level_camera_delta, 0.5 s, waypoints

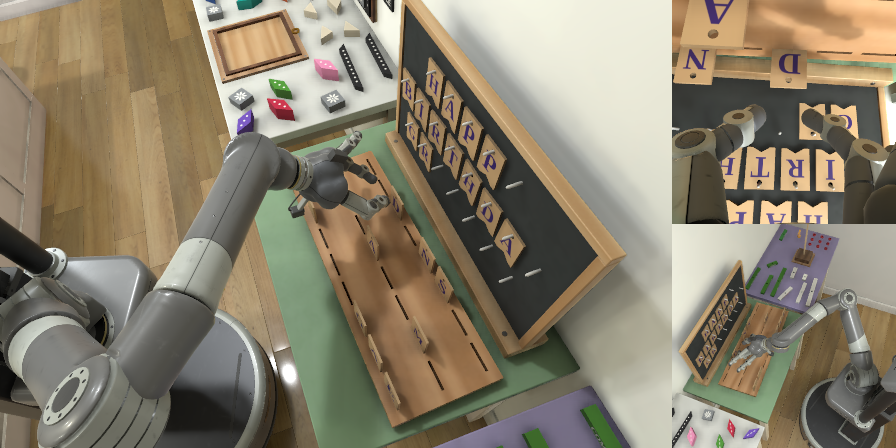R 18 707 520, 71 65 26, -34 0 94, 38, tips 0 -32 176, 30 124 157, 0 29 178, -30 122 159. Base. Camera 851, -7 85 53, 100 8 0

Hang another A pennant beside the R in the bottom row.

R456522417494498515500t500500500i500501500m500500500r500503497 B500500500
